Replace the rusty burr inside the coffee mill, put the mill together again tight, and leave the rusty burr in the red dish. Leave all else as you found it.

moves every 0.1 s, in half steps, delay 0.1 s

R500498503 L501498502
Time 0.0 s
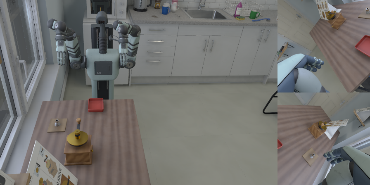C532 R395675610500600500517500401081t513490603i518589604m503590605r489590602e385664688 L482685638501600501483499599080t513510603i518411604m503411605r489410602e501660719

R500496503 L500496503
R500490503e500490497 L500490503e500490497
R501480502e503478498 L500480503e503478498
R502468503e503468498 L501468502e503468498
R502460503e500462497 L501460502e500462497
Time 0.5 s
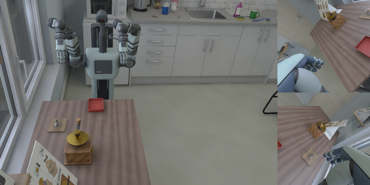C532 R395672610500600500517500401081t513490603i518589604m503590605r489590602e384661688 L482682638501600501483499599080t513510603i518411604m503411605r489410602e501657719

R500450503e495460496 L501452502e496458498
R500442503e485462494 L500444503e488456497
R500448503e491462494 L500448503e492458499
R500458503e499460496 L500456503e499460498
R501458502e500460497 L502460503e502460499
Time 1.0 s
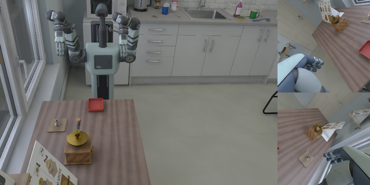C532 R395659611500600500517500401081t513490603i518589604m503590605r489590602e383651688 L482669638501600501483499599080t513510603i518411604m503411605r489410602e499646719

R503456500e499460496 L502458503e500460497
R501456502e498460497 L501456502e498458497
R500458503e502458499 L500458503e500458497
R500456503e500460497 L500458503e500458497
R502458503e502458499 L501458502e500458497
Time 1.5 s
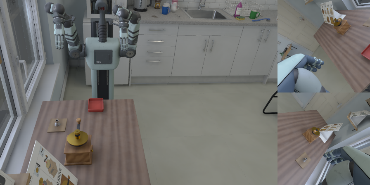C532 R395648610500600500517500401081t513490603i518589604m503590605r489590602e383639688 L482658638501600501483499599080t513510603i518411604m503411605r489410602e499635719

R502458503e500460497 L501458502e500458497
R501456504e500460497 L501456502e499458498
R500456503e498460497 L501454504e499458498
R500456503e499460498 L501456504e500458497
R500456503e500460497 L500458503e500460497
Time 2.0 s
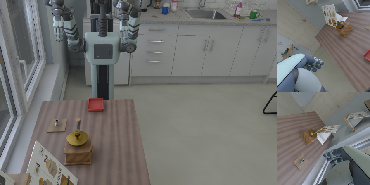C532 R395636610500600500517500401081t513490603i518589604m503590605r489590602e383628687 L482646638500600501483499599080t513510603i518411604m503411605r489410602e499624719

R501458502e502460499 L501460502e502460496
R501460502e503460498 L501460502e500460497
R502460503e503460498 L501460502e502460499
R501458504e500460497 L500458503e500458497
R501458504e500460497 L501456504e500458497
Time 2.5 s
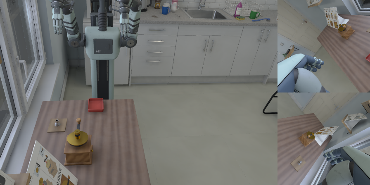C532 R395625610500600500517500401081t513490603i518589604m503590605r489590602e383617688 L482635638501600501483499599080t513510603i518411604m503411605r489410602e499612719

R500462503e504458499 L502462503e506460498
R501470502e514458502 L501472502e513462498
R502480503e511472502 L501482502e509474498
hold
hold
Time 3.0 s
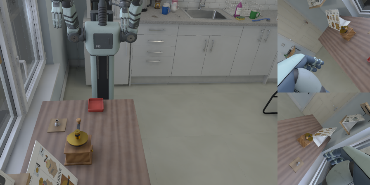C532 R395618610500600500517500401081t513490603i518589604m503590605r489590602e385606688 L483628638501600501483499599080t513510603i518411604m503411605r489410602e501602719

hold
hold
hold
L501498504
B502504499
B504511496
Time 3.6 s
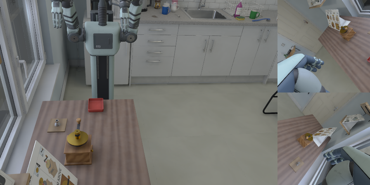C532 R395618610500600500517500401081t513490603i518589604m503590605r489590602e385606688 L482628638501600501483499599080t513510603i518411604m503411605r489410602e501602720

B507520493
B511528490
B514536487
B517543485
B519549483
